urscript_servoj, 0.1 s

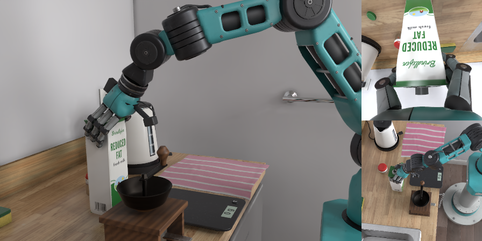R joints -32 31 82 24 34 -74, 609 236 212, 58 -4 -82, 6 100 0, 60, tips 0 -39 122, 19 36 123, 0 36 123, -19 36 123. Camera 146 871 395, 39 -90 -20, -92 -40 -1
servoj([-0.5499, 0.5445, 1.4291, 0.4178, 0.6003, -1.2960])
rq_move(110)
set_thumb([0.000, -0.039, 0.122])
set_index([0.019, 0.036, 0.123])
set_middle([0.000, 0.036, 0.123])
set_ring([-0.019, 0.036, 0.123])

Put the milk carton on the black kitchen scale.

servoj([-0.4813, 0.4726, 1.5670, 0.3242, 0.5286, -1.3269])
rq_move(146)
set_thumb([0.000, -0.003, 0.112])
set_index([0.019, 0.014, 0.119])
set_middle([0.000, 0.014, 0.119])
set_ring([-0.019, 0.014, 0.119])
